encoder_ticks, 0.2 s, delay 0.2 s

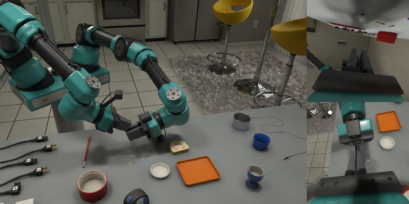R joints -2 48 82 52 36 -106, 740 -100 923, 37 72 -58, 90 -44 2, 2. L joints -11 82 28 49 94 71, 747 -89 882, -42 -85 -32, 89 -45 2, 12. Camera 1306 -514 1451, -61 59 -53, 69 72 1
2021,2596,2980,2640,2458,842,2,1924,2975,2372,2606,3114,2860,12

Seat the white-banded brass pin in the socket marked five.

2021,2596,2980,2640,2458,842,0,1946,3019,2316,2712,3172,2870,12
